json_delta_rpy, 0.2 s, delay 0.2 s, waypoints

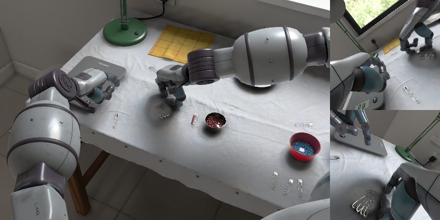R 652 -597 -1, 3 -2 -100, 86 -51 3, 6, tips 24 40 133, 26 77 135, 9 54 93. L 813 -451 48, 3 -23 -97, -10 97 -23, 0, tips 44 -95 117, 40 -136 150, 8 -50 80. Camera 283 187 877, 30 -61 -73, -89 -45 1

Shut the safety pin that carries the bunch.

{"right": {"position": {"x": -0.1, "y": -0.1, "z": -1.4}, "rotation": {"roll": -0.2, "pitch": 0.0, "yaw": -0.2}, "grip": 0.00, "thumb": {"thumb_x": 0.0, "thumb_y": 5.9, "thumb_z": 0.0}, "index": {"index_x": 1.2, "index_y": -7.9, "index_z": -0.1}, "middle": {"middle_x": 0.0, "middle_y": -0.5, "middle_z": 0.2}}, "left": {"position": {"x": 0.2, "y": -0.6, "z": -0.5}, "thumb": {"thumb_x": 0.9, "thumb_y": -1.1, "thumb_z": -0.4}, "index": {"index_x": 0.0, "index_y": -0.2, "index_z": -0.1}, "middle": {"middle_x": 0.0, "middle_y": 0.0, "middle_z": -0.1}}}
